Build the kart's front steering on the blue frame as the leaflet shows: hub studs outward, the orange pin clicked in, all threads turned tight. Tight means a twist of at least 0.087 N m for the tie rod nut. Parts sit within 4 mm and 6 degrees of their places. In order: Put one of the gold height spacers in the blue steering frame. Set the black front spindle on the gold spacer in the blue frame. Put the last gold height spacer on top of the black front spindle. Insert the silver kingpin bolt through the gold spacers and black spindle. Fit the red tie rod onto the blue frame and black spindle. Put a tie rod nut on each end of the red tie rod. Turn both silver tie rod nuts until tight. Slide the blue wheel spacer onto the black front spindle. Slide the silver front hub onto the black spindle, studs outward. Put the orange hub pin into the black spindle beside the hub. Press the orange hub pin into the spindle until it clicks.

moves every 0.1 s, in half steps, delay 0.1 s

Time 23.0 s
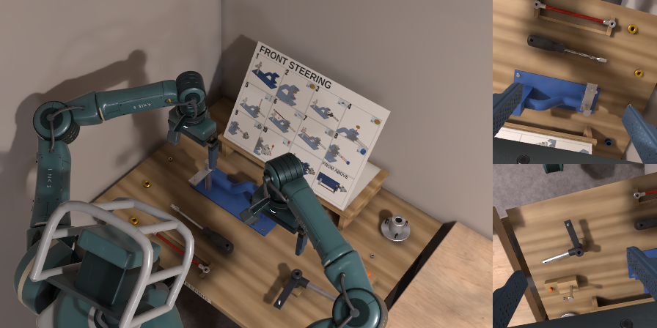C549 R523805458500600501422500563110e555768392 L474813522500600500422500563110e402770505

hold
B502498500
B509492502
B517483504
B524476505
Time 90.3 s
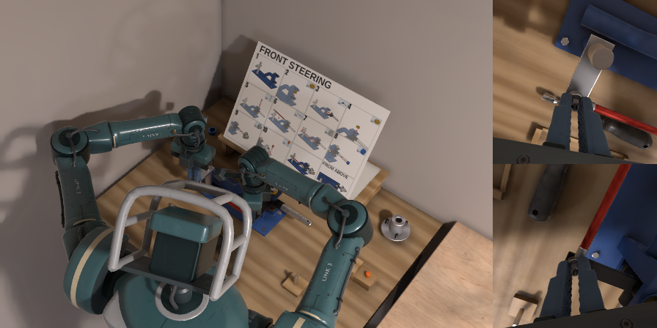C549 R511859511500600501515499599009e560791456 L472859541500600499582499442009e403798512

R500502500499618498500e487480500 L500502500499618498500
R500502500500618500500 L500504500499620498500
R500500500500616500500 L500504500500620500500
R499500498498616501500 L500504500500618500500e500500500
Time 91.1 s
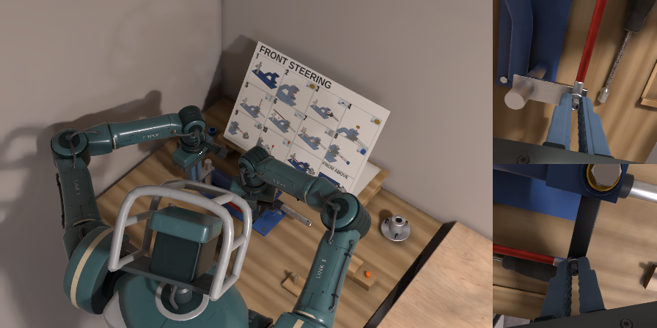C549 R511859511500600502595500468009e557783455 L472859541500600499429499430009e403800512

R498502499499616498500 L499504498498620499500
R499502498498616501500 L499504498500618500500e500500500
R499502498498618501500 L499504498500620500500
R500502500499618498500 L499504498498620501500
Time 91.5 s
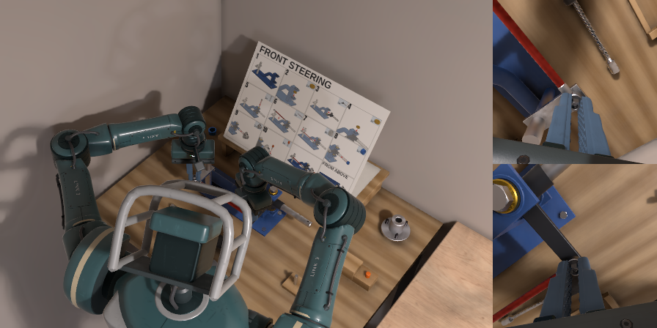C549 R511859511500600501537501407009e553778454 L472859541500600500400500509009e403801512

R498500501499618498500 L499504498498620499500
R500500500500608500510 L499504498498612499510
R500502500500568500508 L499504498500570500508
R500502500498526501500 L499504498500526500500
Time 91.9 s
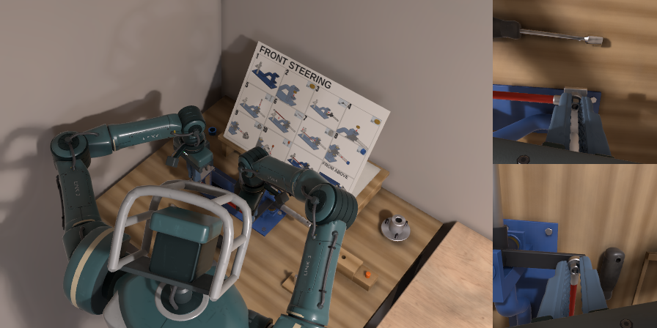C549 R511859511500600502458502409017e548773453 L473859541501600499438501579014e402802512

L499504502
hold
hold
hold
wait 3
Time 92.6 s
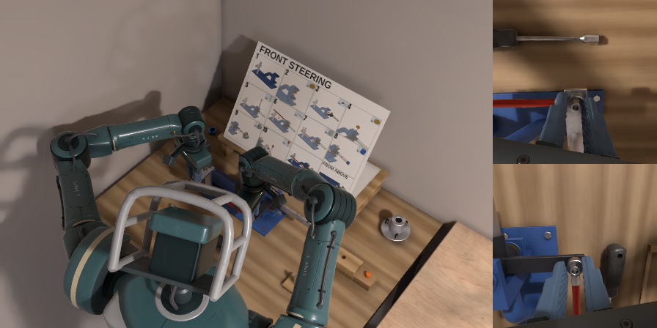C549 R511859511500600501454501411017e547773453 L472859541501600499442501581017e402803512

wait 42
R500500500500452500500 L499504502500452500500e500496500
R500500500500402500500 L499504502501404502500
R500502500500384500500 L498504501499384502500
R500502500500384500500 L498504501500384500500e498494499
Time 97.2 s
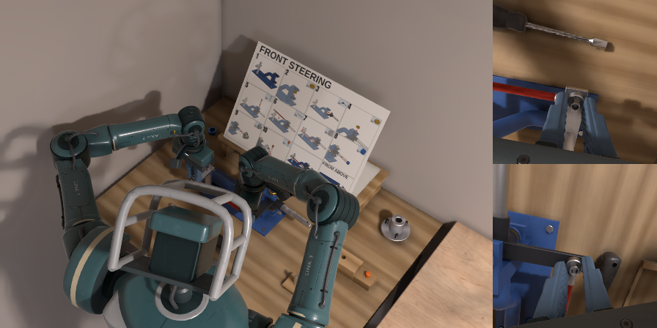C549 R511859511500600501487501401017e549774454 L473859541500600499418501557017e403802512

R498500501500382500500 L498504499500382500500
R500500500500384500500 L499504498498382501500
R501500502500382500500 L499504498498380501500
R500500500500384500500 L500504500500384500500e504494501
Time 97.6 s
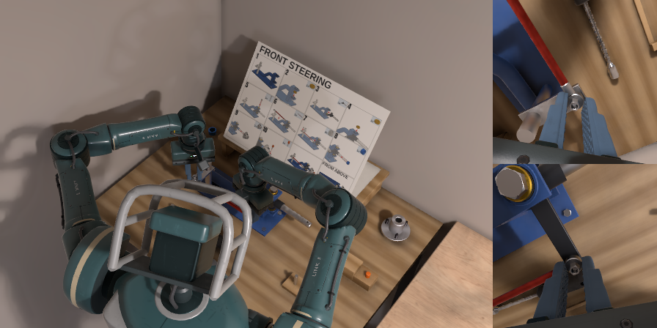C549 R511859511500600501568501426017e554780455 L472859541501600499403500474017e402801512

R500500500500384500500e509516502 L500504500500384500500
R500500500500382500500 L501504498498382501500
R501500502500382500500 L501504498498382501500
R500502500500382500500 L502502499500382500500
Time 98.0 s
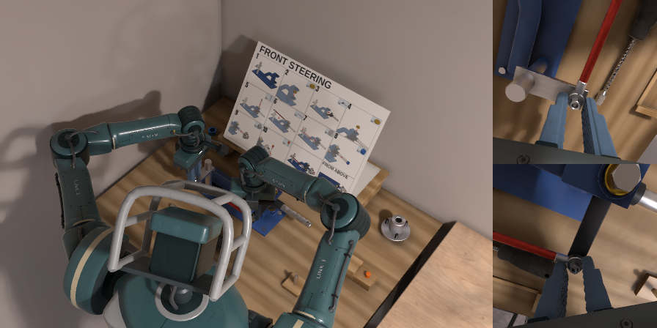C549 R511859511500600501600500504017e557784455 L472859541500600499458499409017e403800512

R500500500500384500500 L502502499501384502500
R500500500500384500500 L502502499500384500500e502490499
R501500502500384500500 L502502499500382500500
R500500500500384500500e503512503 L500502500500384500500
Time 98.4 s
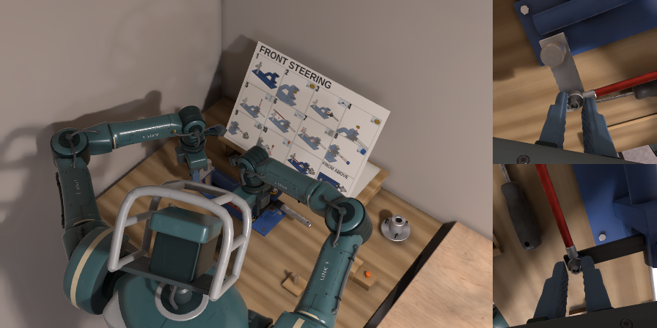C549 R511859511500600501561499579017e559789456 L472859541500600499542499409017e403799512

R500500500500384500500 L501502502501384502500
R500502500500382500500 L501502502501382502500
R501502502500384500500 L501502502500384500500
R500500500499384498500 L501502502500384500500
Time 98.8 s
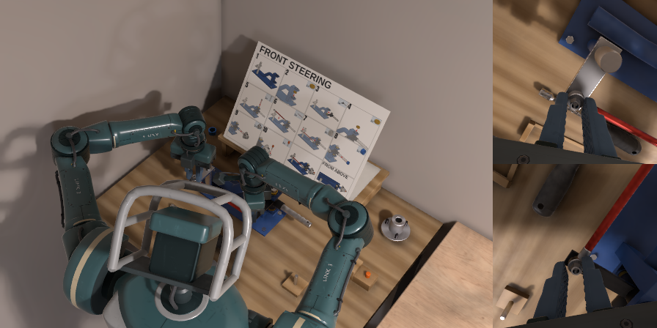C549 R511859511500600501479499598017e561792456 L472859541500600499597500474017e403798512

R498500501499382498500 L498502501501382502500e502492499
R500500500498382501500 L500502500501382502500
R500500500498384501500e502504499 L498502501501382502500
R501500502500390500483 L499502502500390500483
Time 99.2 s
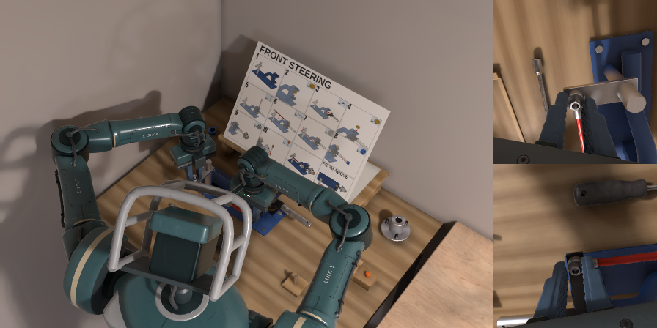C549 R511859511500600501412500547017e561795456 L473859541500600499582500557017e403797512

R498500501500430500500 L499502502500432500500
L498502501500474500500
hold
hold
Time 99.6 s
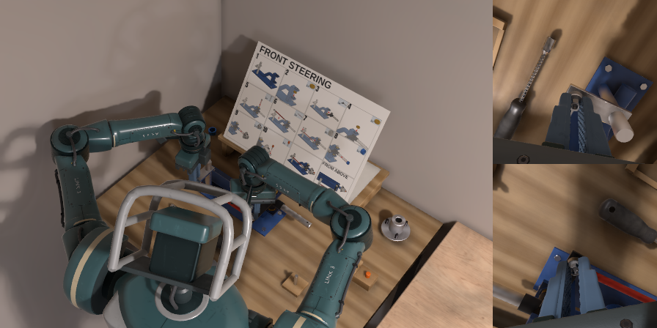C549 R511859511500600501400500496010e562796456 L472859541501600499542500591009e403797512

hold
R500500500500546500500 L500502500498550501500
R500500500500592500500 L500502500498598501500
R500500500499610498500 L500502500500618500500e500500500
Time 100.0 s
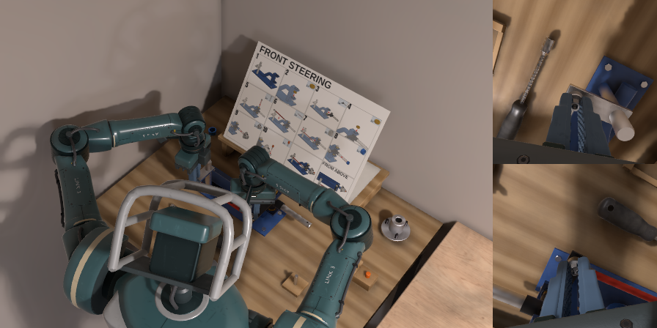C549 R511859511500600501400500509009e561795456 L472859541500600499554501584009e403797512

R501500502499612498500 L500502500499622498500
R501500502500612500500 L500502500499622498500
R500502500502612499500 L500502500499620498500
R502502499500610500500 L500502500500620500500
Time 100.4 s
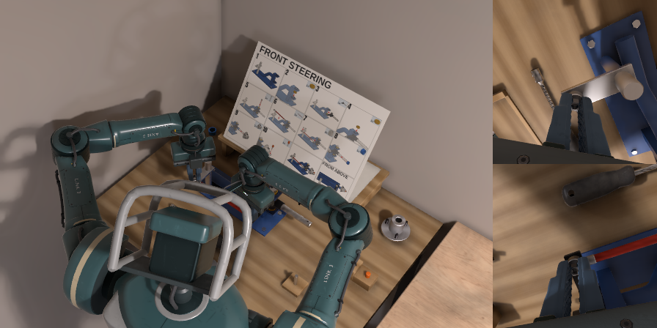C549 R510859511500600501439499579009e561793456 L472859541500600499599500512009e403798512

R502502499500612500500e495480497 L500502500499620498500
R502500499499612498500 L500502500499618498500
R502502499498610499500 L500502500499620498500e500500500
R500502500498612501500 L500504500500622500500
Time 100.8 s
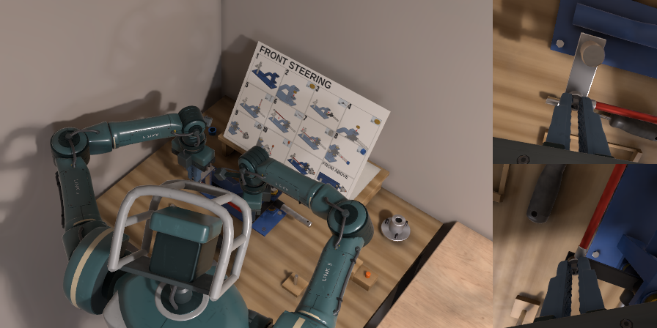C549 R511859511500600502517498598009e560790456 L472859541500600499573499431009e403799512

R500502500500612500500 L500504500500620500500
R500502500499612498500 L500504500498620499500
R500502500499610498500 L500504500498620499500
R499502498500610500500 L500504500499618498500e502502501
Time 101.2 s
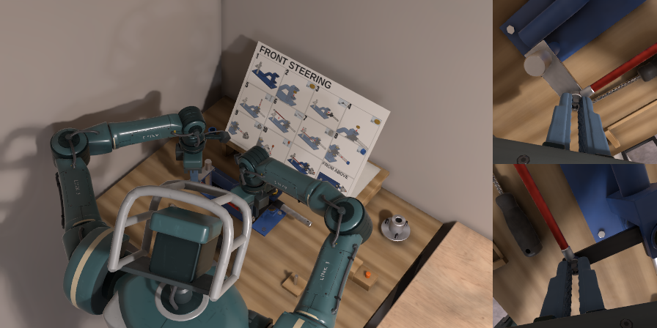C549 R511859511500600501585499553009e558787455 L472859541500600499492499400009e403800512

R500502500500612500500 L500504500500620500500
R499502498500612500500e485476498 L500504500500618500500
R499502498500612500500 L500504500498620501500
R498502499500610500500 L499504498498620499500
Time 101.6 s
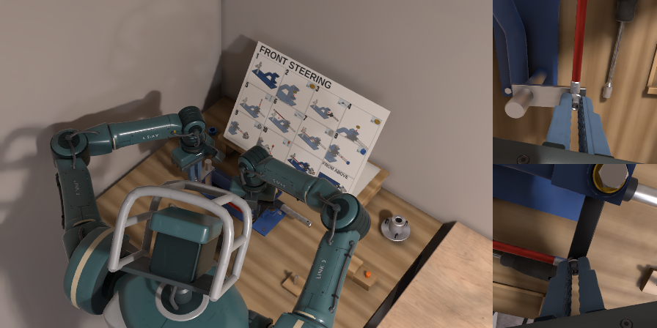C549 R511859511500600501596500473009e556783455 L472859541500600499418500443009e403801512

R498504499500612500500 L499504498499622498500
R498504499500612500500 L499504498500620500500
R498504501498612501500 L499504498498612501500e500500500
R498504501498612501500 L500504500498572501500
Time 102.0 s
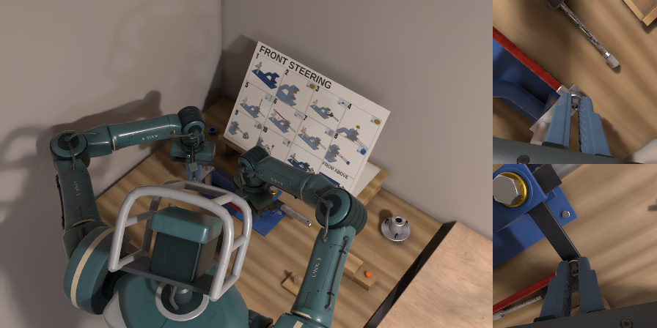C549 R511859511501600502546501411009e553778454 L472859541501600499404501527010e402802512

R498504501500604500500 L500504500500528500500
R498504501500566500500
R498504501500526500500
hold
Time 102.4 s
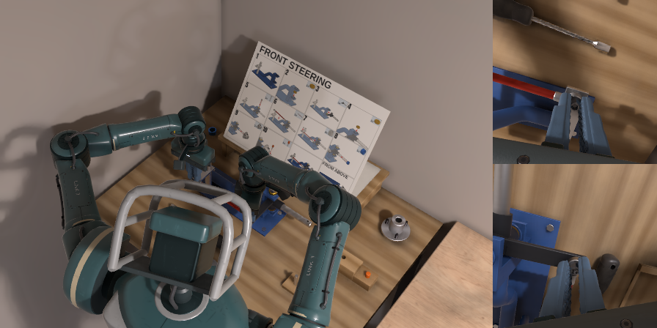C549 R511859511500600501479501402010e550774454 L472859541500600499417501556010e402802512

hold
R498504501500500500510 L500504500498500501510
R498504501500500500507 L500504500498500501507
L499504502500500500500
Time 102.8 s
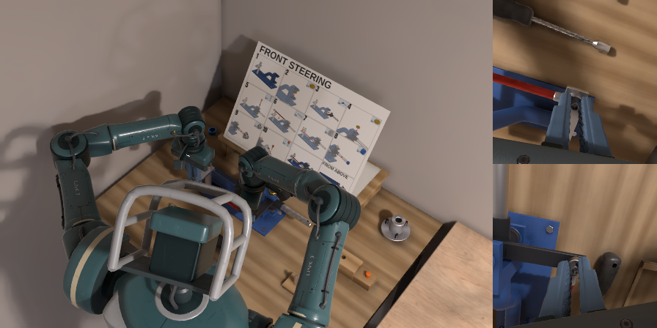C549 R511859511501600501476501403013e549774454 L473859541500600499417501556014e403802512

hold
R499498502 L499500502
R499476502 L499478502
R499452502 L501452502
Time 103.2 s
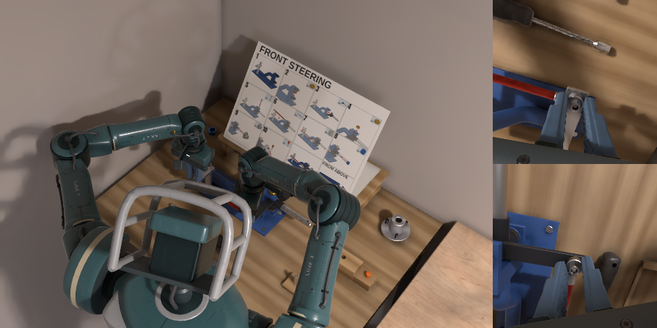C549 R511859511501600501476501403017e549773453 L472859541500600499417501556017e402801512

R500442500 L502440499
R502448499 L502446499
R500468500 L500468500
hold
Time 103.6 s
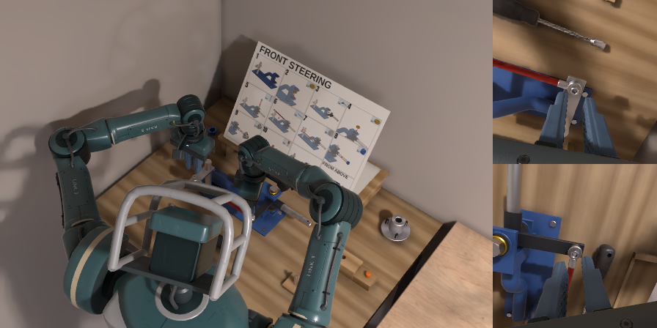C549 R511848511501600501476501403017e550769451 L472848541500600499417501556017e403798512

L500500500
hold
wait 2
B499499495
B496495481
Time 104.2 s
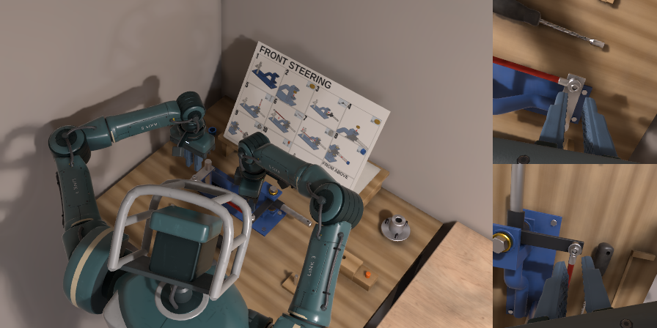C549 R511847511501600501476501403017e550769451 L472847541500600499417501556017e403797512

B492490463
B488486449
B487484445
B488486448
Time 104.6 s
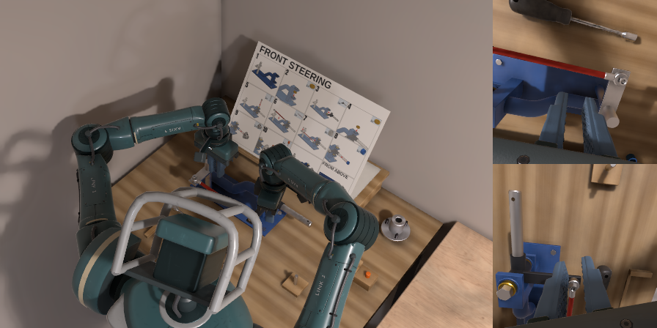C549 R526847500501600501465501406017e556769439 L491847535500600499424501566017e416797514

B491489461
B495495480
hold
hold
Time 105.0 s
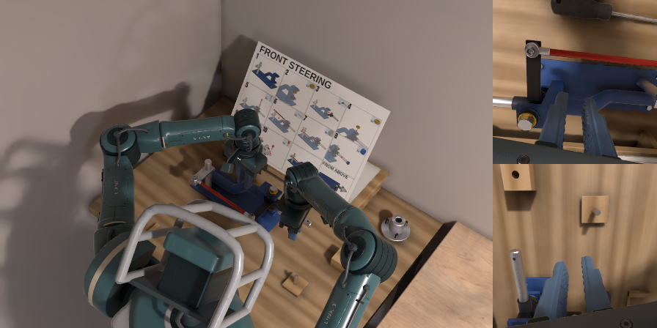C549 R537847489501600501456501410017e562769423 L506847527500600499431501573017e432797514

hold
hold
hold
hold
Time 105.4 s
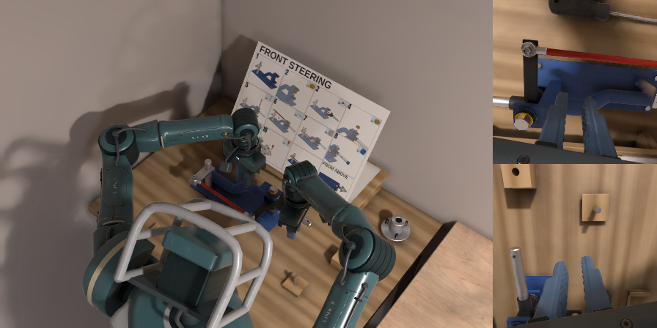C549 R536847490501600501456501410017e562769423 L505847528500600499431501572017e431797514

R545498511508484489500 L487496526508468493525
R591496520513466479500 L475490553513434486500
R615492526517458472500 L464484568515414478500
R616494527515458469500 L464484570513410474500
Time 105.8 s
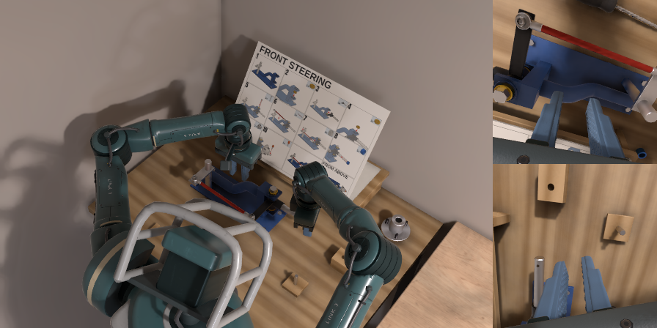C549 R552846494513599510476513404017e566768420 L501845537508599508408504540036e424798513

R618492528514458467500 L461484574510408469500
R616492527511458466500e537512480 L463486573509410467500
R618492526509458463500e539518480 L461492574505410463500
R618492526506460462500e540526482 L463498573503412460500
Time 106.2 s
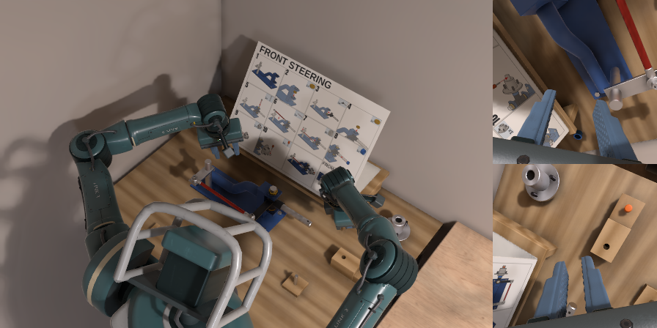C549 R574845499529593523507522403017e571769417 L494842551519596522404524482042e415799511

R617490529505462460500e543534483 L460510572500412454500
R614490528504464459500e540536485 L463518569496416452500
R618488528502464458500e537538484 L464530568494418448500
R618488526501466456500e530536488 L469538563492420445500
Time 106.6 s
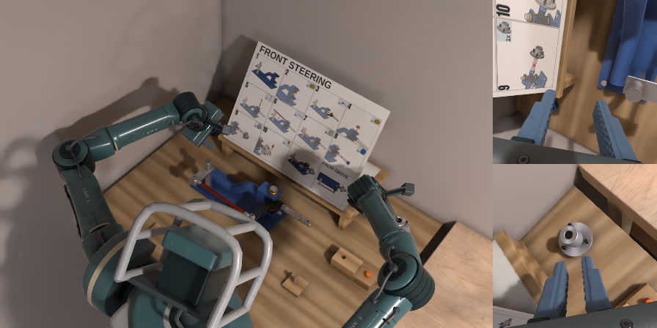C549 R600842505547580537540518410017e580776413 L486845567532587537447549431042e405803507

R612488525499470457500e526540490 L470546558489422442500
R595490523498474460500 L470550553487426439500
R560494513498484476500 L471552550485430435500
R519496505500494491500 L471552550483432432500
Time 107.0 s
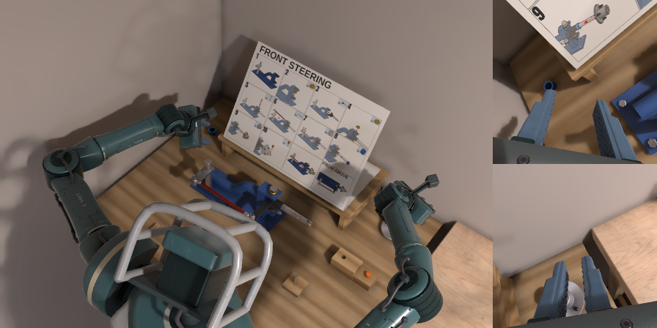C549 R622840509560565547561501421017e586784411 L479855579543575551516549414042e399808503

L474550551479436429500
L475550550479442429500
L480550550481454442500e514516508
L490550549486470458500
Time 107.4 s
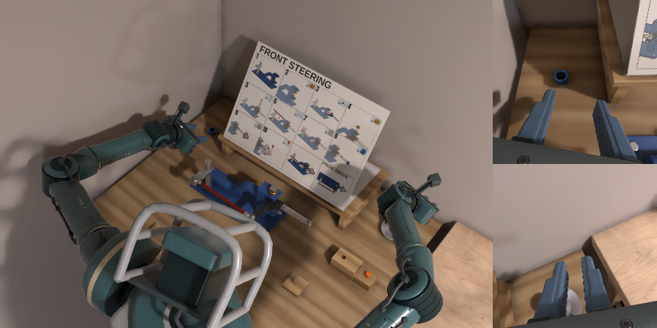C549 R623840510560564548562500422017e586785411 L474867590551560562570513430042e397813502

L508542548494484476500
L521540541
L517522527
hold
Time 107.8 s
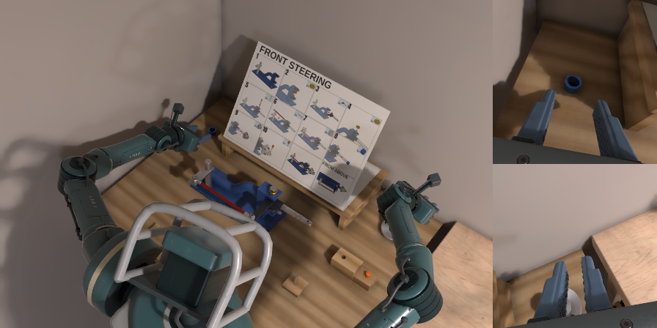C549 R623840510560564548562500422017e586785411 L476876600553555564578499437042e405818506

hold
hold
L511508517
L525518532499500503500
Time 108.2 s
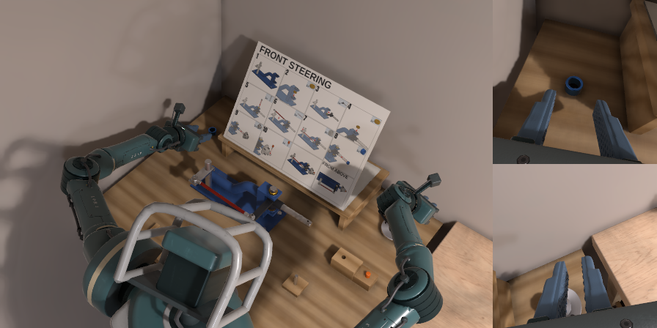C549 R623840510560564548562500422017e586785411 L476876601553555565578499437042e406818507

L527524533
L523522529
L519520526
L517518523502500499460
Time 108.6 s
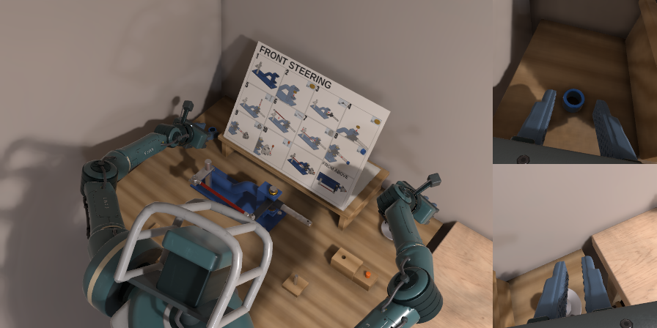C549 R623840510560564548562500422017e586785411 L481881607553556564578500437042e416824510

L510514513500500500460
L503504505500500500460
L501498502500500500466
hold
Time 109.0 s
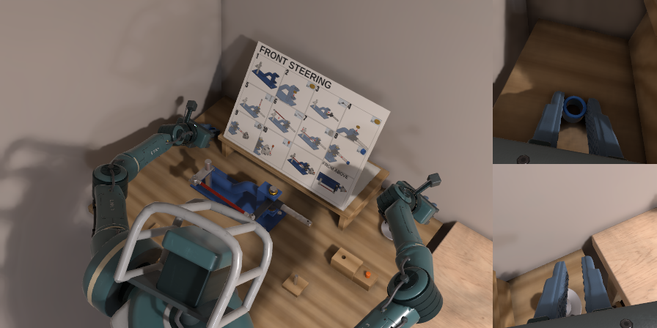C549 R623840510560564548562500422017e586785411 L483883610553556564577499437024e422828510

hold
L498496497
L483478477
L470456459
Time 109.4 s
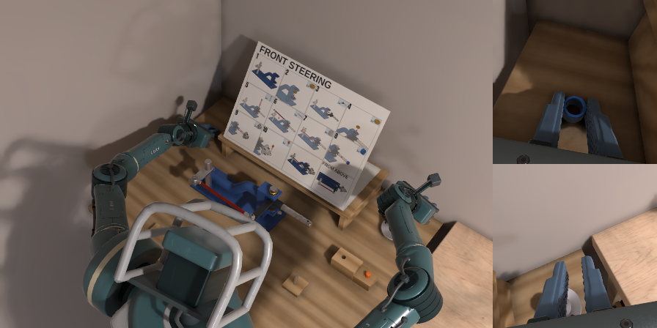C549 R623840510560564548562500422017e586785411 L483882609553556564577500437024e422828510

L481434449
L503418448
L523406451
L534396454
